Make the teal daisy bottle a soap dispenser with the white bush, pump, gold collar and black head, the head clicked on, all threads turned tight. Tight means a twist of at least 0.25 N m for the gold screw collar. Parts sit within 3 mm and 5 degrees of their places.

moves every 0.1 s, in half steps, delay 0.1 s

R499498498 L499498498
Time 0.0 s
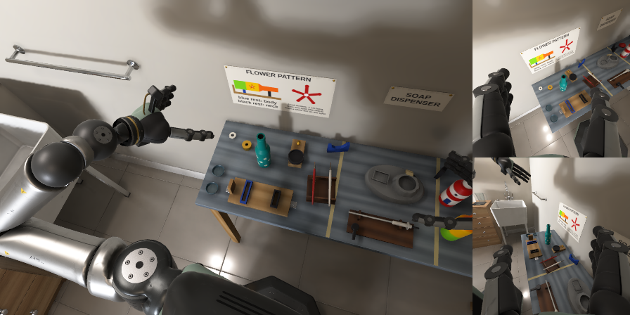C561 R583662308425518563562486577126t500425645i523574647m500574647r477574647e618680194 L448644357552559562567517428126t500576645i523426647m500426647r477426647e351637291

B500505503
B501518509
B502534517
B503546523
B503550526
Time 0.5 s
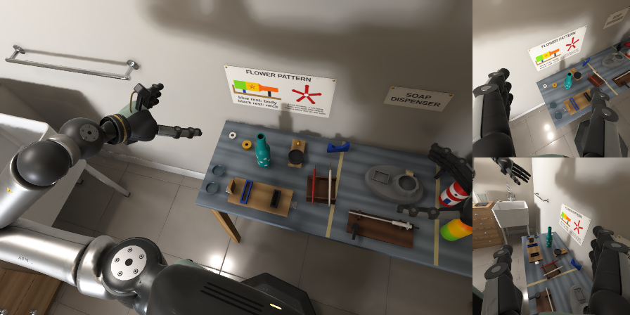C561 R569662319422518560558486580126t500425645i523574647m500574647r477574647e608680208 L432643362549559564570517431126t500576645i523426647m500426647r477426647e337637291

B503547524
B502536518
B501520510
hold
hold
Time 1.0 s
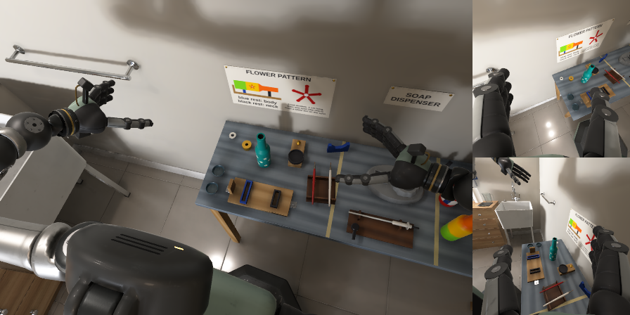C561 R547661334419519555553486583126t500425645i523574647m500574647r477574647e595680223 L407644368546559567574516435126t500576645i523426647m500426647r477426647e319637292

hold
hold
L486502502
hold
hold
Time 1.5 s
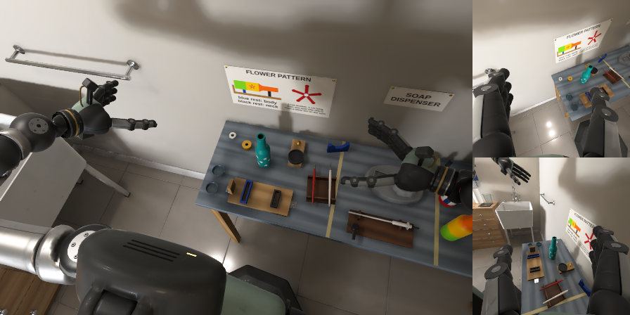C561 R549662333419518555553486583126t500425645i523574647m500574647r477574647e595680223 L410644367545559567574517435126t500576645i523426647m500426647r477426647e320637292

hold
hold
hold
Li500498499r500498499
Li500491496r500491496
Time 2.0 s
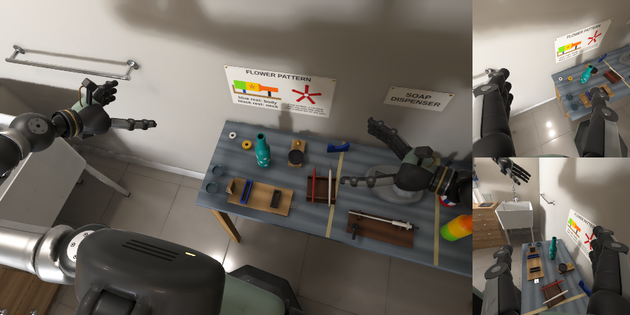C561 R549662332419518555554486583126t500425645i523574647m500574647r477574647e595680223 L410644367545559567574517435126t500576645i523426647m500426647r477426647e320637292

Li500483491r500483491
Li500481489r500481489
Li500481487r500481487
Li500486490r500486490
Li500492494r500492494
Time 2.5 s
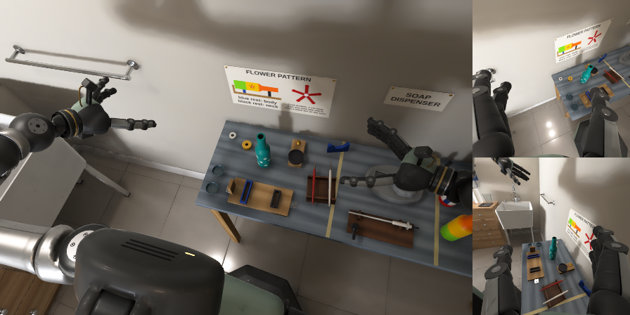C561 R549662333419518555553486583126t500425645i523574647m500574647r477574647e595680223 L410644367545559567574517435126t500576645i523403633m500426647r477403633e320637292

hold
hold
L501510504482484482500t500496500m500504500e503484495
L505524511465466467500t500493500m500507500e503470495
L511548522457458461500t500491500m500509500e506476513
L518570532454456460500t500490500m500510500
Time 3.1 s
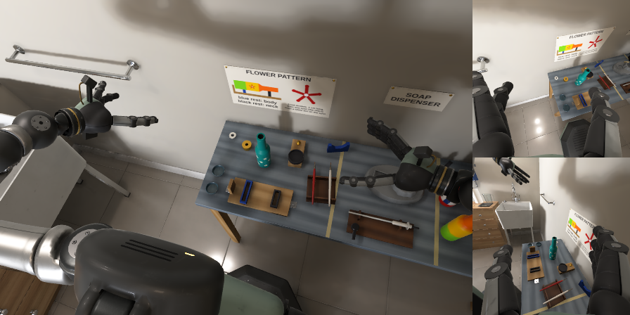C561 R549662332419518555553486583126t500425645i523574647m500574647r477574647e595680223 L411648369544563564585494447121t500570645i523397629m500432647r477397629e320633292

L521588540452452458500t500491500m500510500
L521594542450448459500t500492500m500511500
L527594540452446460500t500494500m500511500
L532594536455442462500t500494500m500511500
L533594534456438465500t500493499m500511500
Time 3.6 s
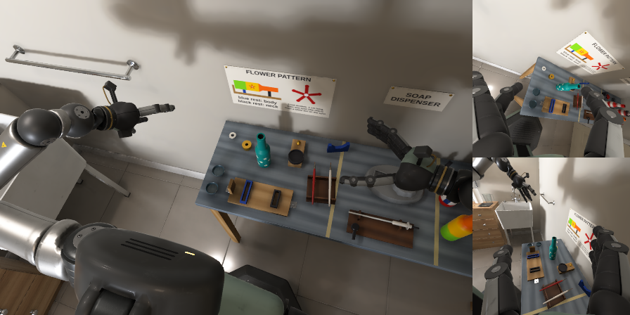C561 R549662333419518555554486583126t500425645i523574647m500574647r477574647e595680223 L417670380544572554586449497095t500559646i523397629m500446647r477397629e324639307

L538592534458436467500t500493499m500511500
L542592533462434466500t500492499m500510500e548574575
L543590531464434465500t500492500m500505500e547562559
L545588530464432465500t500491500m500504500e548554554
L546590528463432467500t500491500e552548553
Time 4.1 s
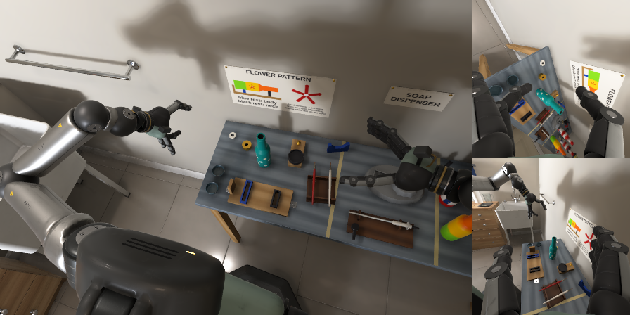C561 R549662333419518555554486583126t500425645i523574647m500574647r477574647e595680223 L427696390539578549546437563071t500550645i523397629m500461647r477398629e335658327

L549588531463432469500t500491500e556544552
L547588532462432470500t500495500i500501501m500513498r500501501e558542547
L549590531460432472500t500500499i500500499m500501500r500500499e564548545
L550588533461434474500t500498500m500498500
L547584532461436476500
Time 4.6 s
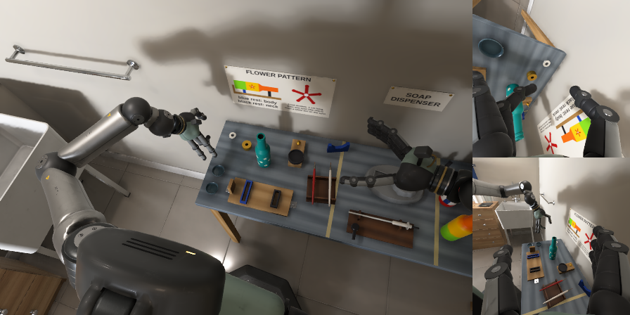C561 R549662333419518555554486583126t500425645i523574647m500574647r477574647e595680222 L441721399533584542479463590054t500541645i523398630m500469646r477398630e350671341

L542578527464440480500i500498498r500498498e568534531
L534566521470446484500i500498498r500498498e556520527
L522552518478456488500t500499500e545518518
L514540512488474493500
L507526508495490497500i500498498r500498498
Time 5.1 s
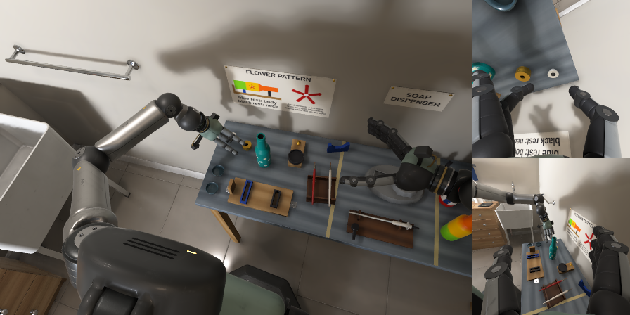C561 R549662333419518555554486583126t500425645i523574647m500574647r477574647e595680222 L452742407529590531430498571057t500539645i523402633m500464647r477402633e367680348

L501512504r500495496
hold
Li500497498r500494494
Lr500497497
Li500496497r500497497
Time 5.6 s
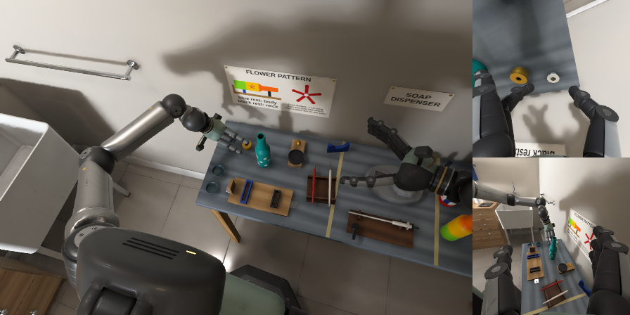C561 R549662332419518555553486583126t500425645i523574647m500574647r477574647e595680222 L453745408529591530427500568057t500539645i523403634m500464647r477399631e369681349

Li500495496
hold
hold
hold
R497498497
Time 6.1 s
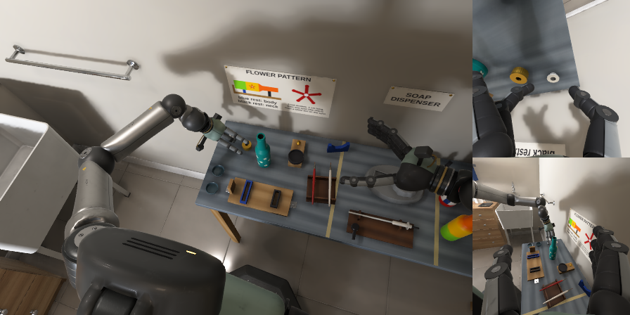C561 R549662333419518555553486583126t500425645i523574647m500574647r477574647e595680222 L453745408529591530427500568057t500539645i523397629m500464647r477400631e369681349

R494496495 L498496499
hold
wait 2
L504512505t500497500m500503500r500498498
L510526514502498499500t500495500m500505500
L514534517t500495500
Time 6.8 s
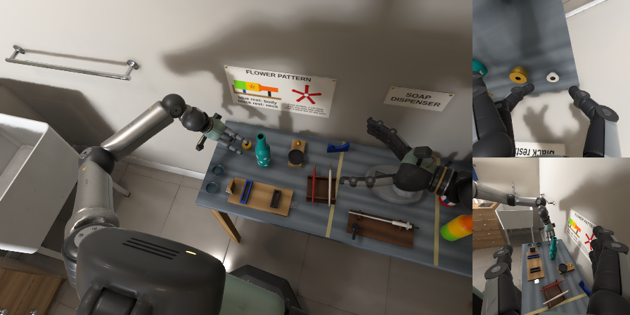C561 R549661332419518555553486583126t500425645i523574647m500574647r477574647e595680222 L453746409529591530427500568056t500538645i523397629m500464647r477400631e369682349

L512536517t500495500m500505500
L509534516t500495500m500505500
L508528512t500495500m500505500
L506518506t500495500m500505500
L503512503t500495500m500505500
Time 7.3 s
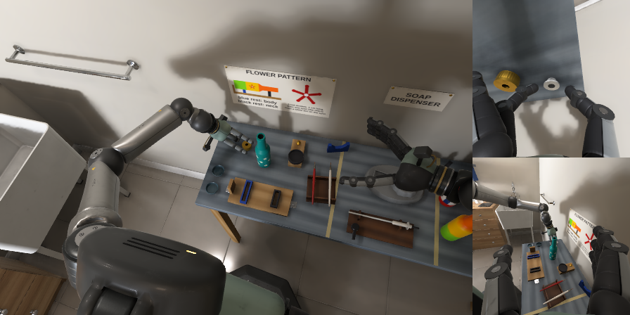C561 R549662332419518555554486583126t500425645i523574647m500574647r477574647e595680222 L457755414529591531426500568042t500532645i523397629m500472647r477400632e374685349

Lt500495500m500505500
L499500498t500495500m500505500
Lt500495500m500505500
Lt500495500m500505500
Lt500495500m500505500
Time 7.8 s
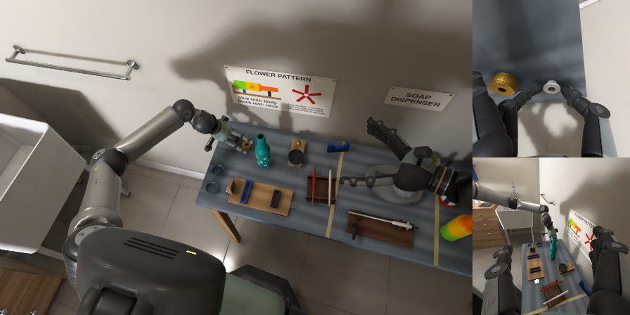C561 R549662332419518555553486583126t500425645i523574647m500574647r477574647e595680222 L457757414529591531426500568028t500525645i523397629m500479647r477400632e375686349

Lt500498499i500501500m500504499
Lt500494498i500503503m500509497r500499499
Lt500491497i500506505m500515494r500503502
Lt500491497i500506505r500506505
Lt500490497i500506505m500515495r500506504
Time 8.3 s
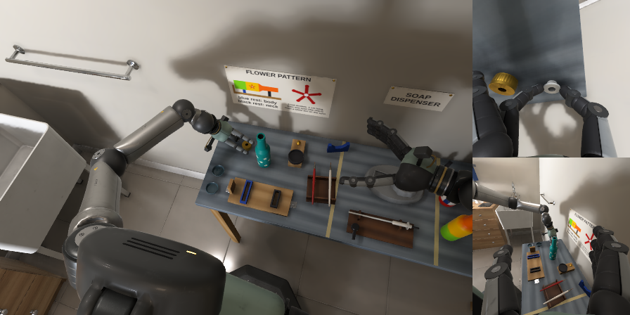C561 R549662332419518555553486583126t500425645i523574647m500574647r477574647e595680222 L457757414529591531426500568024t500523645i523400631m500481646r477403634e375686349

L499496498i500506505r500504503
L499474498i500507505r500503502
L499446498t500490497r500505503
L500414500t500492498i500504503m500508498r500503502
L499392498t500494499i500505503m500505499r500503502
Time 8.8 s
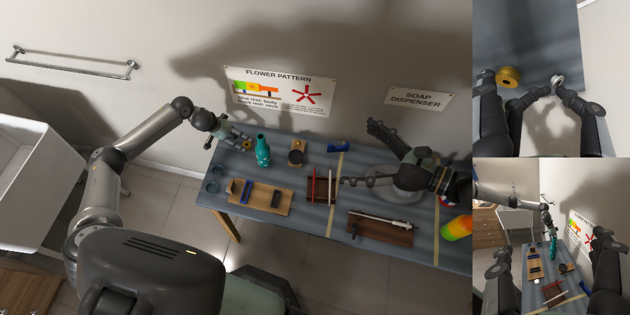C561 R549662332419518555553486583126t500425645i523574647m500574647r477574647e595680222 L457752414529590532426500568003t500515643i523410639m500494642r477411640e375684350

L502404493t500503503i500487490m500493505r500485488e503448522
L502450493t500501503m500496505e502464514
Lt500500502m500498503
Lt500497501m500503501r500495496
L498498499t500499500i500498498m500499500
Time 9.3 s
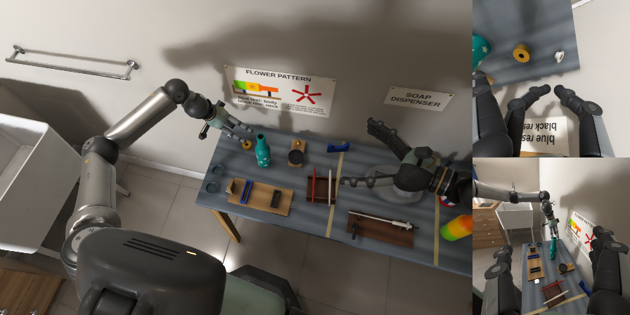C561 R549661332419518555553486583126t500425645i523574647m500574647r477574647e595680222 L458734413528590532426500568004t500513645i523399631m500492647r477399630e374675354

L496492499502522508500t500504500m500493500e505472511
L494484502504554520500t500508500m500489500e513436523
L488484508506574527500t500510500i500498498m500487500e520426525
L484492509506586527500t500512500m500487500e530444522
L482500510504592526500t500512500m500488500e535452519
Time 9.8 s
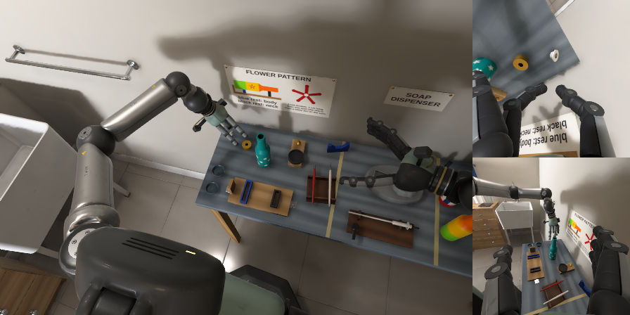C561 R549661332419518555554486583126t500425645i523574647m500574647r477574647e595680222 L457732414526593524455490588017t500518645i523399631m500484646r477397629e376664357

L483504512505594524500t500512500m500488500e541456519
L483504512503594518500t500512500m500488500e546450519
L484508509499596517500t500510500m500491500e560440517
Re501498504 L486516510500588513500m500494500e567450515
L492528509499574509500e568478511
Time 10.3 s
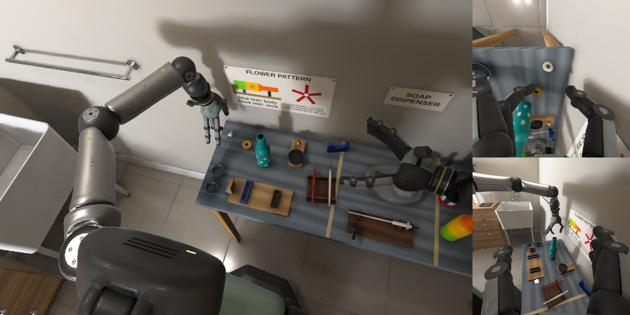C561 R549662332419518555554486583126t500425645i523574647m500574647r477574647e595680222 L452734417520598505543486589050t500534645i523399631m500466647r477397629e387650362

L498534501499550504500e550500508
L499532498499522502500e533518505
Re501500504 L499518496500506500500e517514501
L499506496
hold
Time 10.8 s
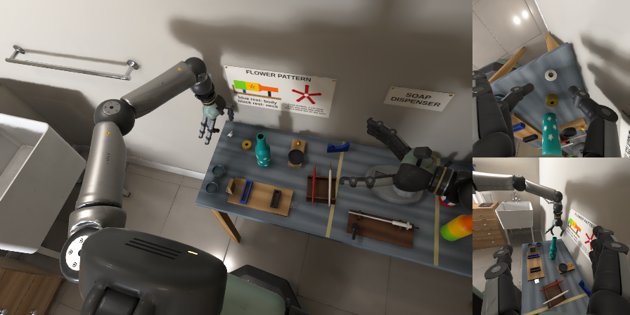C561 R549662332419518555553486583126t500425645i523574647m500574647r477574647e595680222 L452741418516599497574490566056t500538645i523399631m500464647r477397629e397649363

hold
hold
hold
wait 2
L501518496t500497500i500498498m500502500
L505538494t500495500m500505500
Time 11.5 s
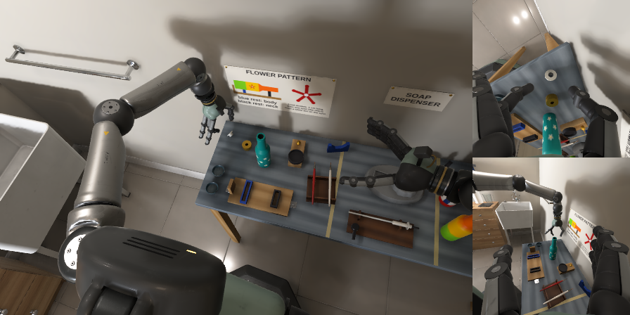C561 R549662332419518555553486583126t500425645i523574647m500574647r477574647e595680222 L452741418516599497574490566057t500538645i523399631m500464647r477397629e397649363

L506546494t500495500
L505546494t500495500m500505500
L505542496499500498500t500495500m500505500
L505536494t500495500m500505500
L503526495t500495500m500505500
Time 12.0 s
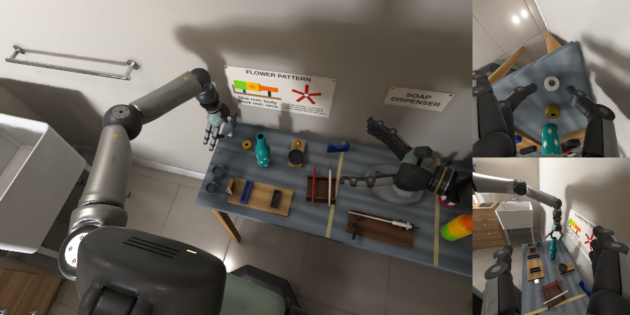C561 R549662332419518555554486583126t500425645i523574647m500574647r477574647e595680222 L454753417516599497574490566045t500532645i523400631m500469647r477397629e400656363

L501518498t500495500m500505500
Lt500494500m500505500
Lt500494500m500505500
L498500499500500500500t500494500m500505500
L498500499t500494500m500505500
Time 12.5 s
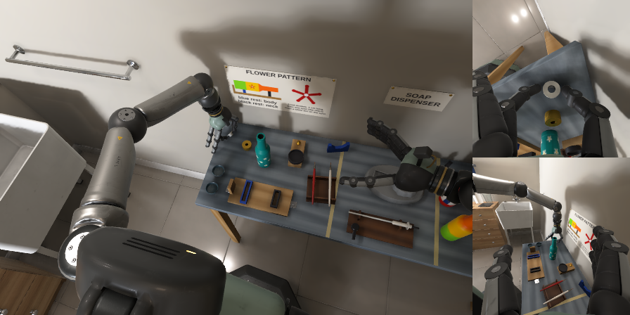C561 R549662332419518555553486583126t500425645i523574647m500574647r477574647e595680222 L455758417516599497574490566030t500525645i523400631m500477647r477397629e402658363

Lt500494500m500505500
Lt500497499i500498498m500504499
Lt500495498i500500499m500510497r500503502
Lt500491496i500504503m500516494r500506505
Li500506505r500506505
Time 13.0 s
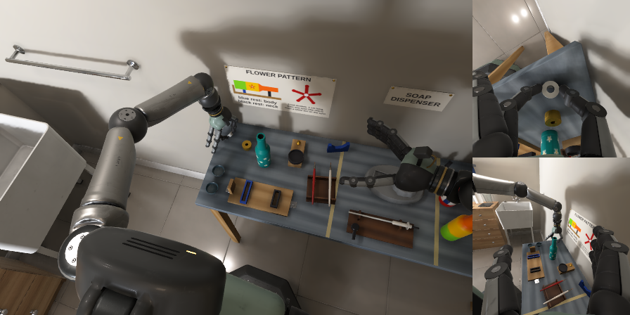C561 R549662332419518555553486583126t500425645i523574647m500574647r477574647e595680222 L455758417516599497574490566024t500521645i523401632m500479647r477398630e402658363

Lt500490497i500505504m500516495r500506505
L497494497i500503502r500506505
L497472497i500503502m500515495r500507505
L501446496502502499500r500506504
L505426484509510495500i500503502
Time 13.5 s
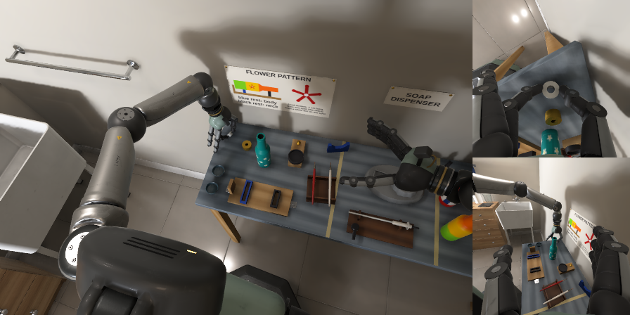C561 R549662332419518555553486583126t500425645i523574647m500574647r477574647e595680222 L454756417516599497574490566023t500520645i523410639m500480646r477408638e401657363

L511416467519520492500r500504503
L517414453527530492500r500504503
L524412440531536493500r500503502
L529412430536540493500r500499499
L531412424541546496500
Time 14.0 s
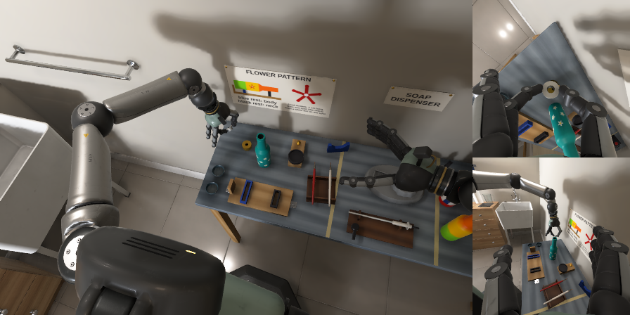C561 R549661332419518555553486583126t500425645i523574647m500574647r477574647e595680222 L459733407523597512585474545023t500520645i523412641m500480646r477414642e382645360

L531416417544550499500
L534418412545552503500e477460486
L533422408545556505500e486460488
L533428410546556507500
L536436418548554506500
